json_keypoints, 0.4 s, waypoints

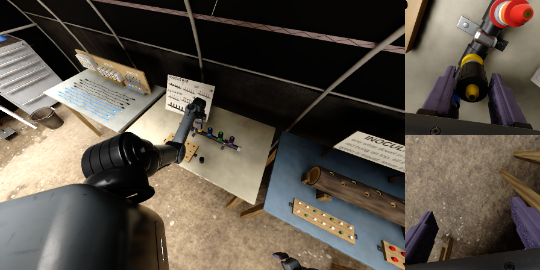R 468 -163 925, 0 0 -100, 0 100 0, 94. L 344 688 934, 0 0 -100, 45 89 0, 43. Base. Head 73 55. Camera 181 69 1719, 16 55 -82, 96 -29 0
{"right": {"points": [468.5, -163.2, 1045.3, 468.5, -220.3, 925.3, 468.5, -106.3, 925.3]}, "left": {"points": [344.6, 688.5, 1054.2, 358.8, 716.3, 934.1, 330.1, 660.1, 934.3]}, "base": [0.0, 0.0, 0.000], "head": [1.282, 0.958]}

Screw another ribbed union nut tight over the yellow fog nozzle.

{"right": {"points": [468.9, -163.0, 1045.4, 468.9, -220.0, 925.4, 468.9, -106.0, 925.4]}, "left": {"points": [344.5, 688.2, 1054.9, 332.1, 716.8, 934.8, 357.5, 659.1, 935.1]}, "base": [-0.1, 0.1, 0.000], "head": [1.278, 0.959]}
